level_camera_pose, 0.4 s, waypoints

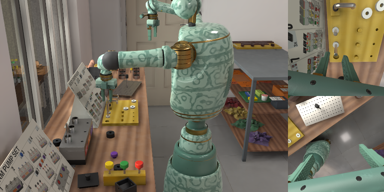R 56 442 2170, 0 100 0, 33 0 95, 110. L -211 696 1677, 0 100 0, 98 0 -22, 31. Base. Camera 807, 0 37 93, 100 0 0
R514611792500600500533500595110 L447674669500600500598500478031 B500500500

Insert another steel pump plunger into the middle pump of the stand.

L447685669500600500598500478031
